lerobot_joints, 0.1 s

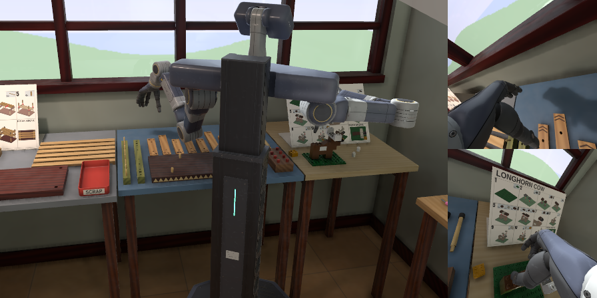R joints 66 87 -95 117 51 -55 74, 495 -193 149, 12 25 -96, 99 -11 10, 33, tips 15 13 124, 15 80 125, 6 44 74, -10 40 66, -21 39 59. L joints 34 48 16 90 -18 -99 3, 433 580 167, 0 0 -100, -50 -87 0, 96, tips 15 12 123, 21 -106 124, 4 -106 125, -13 -107 122, -28 -104 102. Torso joints 523. Base. Camera -1363 -300 804, 88 25 -39, 29 -96 3
{"right_j1.pos": 66.3, "right_j2.pos": 86.8, "right_j3.pos": -95.1, "right_j4.pos": 117.3, "right_j5.pos": 50.8, "right_j6.pos": -55.0, "right_j7.pos": 73.9, "right_grip.pos": 35, "right_thumb_x.pos": 15.0, "right_thumb_y.pos": 13.1, "right_thumb_z.pos": 124.3, "right_index_x.pos": 15.1, "right_index_y.pos": 79.5, "right_index_z.pos": 125.3, "right_middle_x.pos": 5.8, "right_middle_y.pos": 43.7, "right_middle_z.pos": 74.2, "right_ring_x.pos": -9.8, "right_ring_y.pos": 39.9, "right_ring_z.pos": 65.7, "right_little_x.pos": -21.2, "right_little_y.pos": 39.4, "right_little_z.pos": 59.5, "left_j1.pos": 33.9, "left_j2.pos": 47.9, "left_j3.pos": 15.6, "left_j4.pos": 89.8, "left_j5.pos": -18.5, "left_j6.pos": -98.6, "left_j7.pos": 2.7, "left_grip.pos": 100, "left_thumb_x.pos": 15.0, "left_thumb_y.pos": 12.0, "left_thumb_z.pos": 123.1, "left_index_x.pos": 21.1, "left_index_y.pos": -105.7, "left_index_z.pos": 124.2, "left_middle_x.pos": 4.0, "left_middle_y.pos": -106.2, "left_middle_z.pos": 125.3, "left_ring_x.pos": -12.6, "left_ring_y.pos": -106.9, "left_ring_z.pos": 121.5, "left_little_x.pos": -28.2, "left_little_y.pos": -104.4, "left_little_z.pos": 102.2, "t1.pos": 522.9, "forward.pos": 0.0, "left.pos": 0.0, "turn_left.pos": 0.0}

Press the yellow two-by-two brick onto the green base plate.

{"right_j1.pos": 61.6, "right_j2.pos": 78.6, "right_j3.pos": -96.2, "right_j4.pos": 120.4, "right_j5.pos": 36.3, "right_j6.pos": -65.7, "right_j7.pos": 92.9, "right_grip.pos": 35, "right_thumb_x.pos": 15.0, "right_thumb_y.pos": 13.2, "right_thumb_z.pos": 124.3, "right_index_x.pos": 15.0, "right_index_y.pos": 81.0, "right_index_z.pos": 125.3, "right_middle_x.pos": 5.8, "right_middle_y.pos": 43.4, "right_middle_z.pos": 74.5, "right_ring_x.pos": -9.9, "right_ring_y.pos": 40.7, "right_ring_z.pos": 65.1, "right_little_x.pos": -20.6, "right_little_y.pos": 39.4, "right_little_z.pos": 60.1, "left_j1.pos": 33.9, "left_j2.pos": 47.9, "left_j3.pos": 15.6, "left_j4.pos": 89.8, "left_j5.pos": -18.5, "left_j6.pos": -98.6, "left_j7.pos": 2.7, "left_grip.pos": 100, "left_thumb_x.pos": 15.0, "left_thumb_y.pos": 12.0, "left_thumb_z.pos": 123.1, "left_index_x.pos": 21.1, "left_index_y.pos": -105.6, "left_index_z.pos": 124.2, "left_middle_x.pos": 4.0, "left_middle_y.pos": -106.2, "left_middle_z.pos": 125.3, "left_ring_x.pos": -12.6, "left_ring_y.pos": -106.9, "left_ring_z.pos": 121.5, "left_little_x.pos": -28.2, "left_little_y.pos": -104.4, "left_little_z.pos": 102.2, "t1.pos": 523.0, "forward.pos": 0.0, "left.pos": -0.3, "turn_left.pos": 0.0}
